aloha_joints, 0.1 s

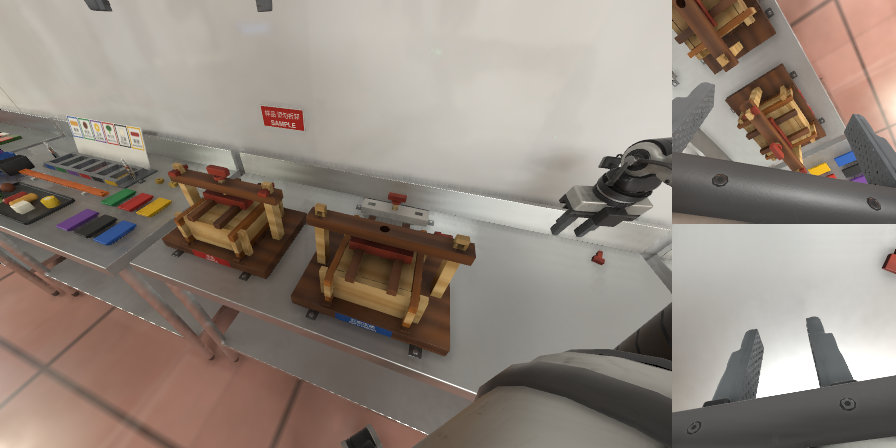R joints 82 109 -94 83 -92 66 12, 243 -696 116, 15 -19 -97, -61 -79 6, 38. L joints 152 -14 -136 43 -11 107 -138, 402 -38 504, 0 0 -100, 0 100 0, 110. Torso joints 410. Base. Head -25 42. Camera 116 -35 490, 67 -32 -67, -42 -91 0
[2.648, -0.241, -2.376, 0.746, -0.185, 1.872, -2.417, 1.00, 1.440, 1.911, -1.648, 1.443, -1.612, 1.159, 0.204, 0.34, 0.410, 0.000, 0.000, 0.000, -0.438, 0.732]

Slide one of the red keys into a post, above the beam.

[2.649, -0.241, -2.376, 0.749, -0.185, 1.871, -2.417, 1.00, 1.443, 1.882, -1.714, 1.259, -1.570, 1.079, 0.256, 0.34, 0.410, 0.000, 0.000, 0.000, -0.437, 0.732]
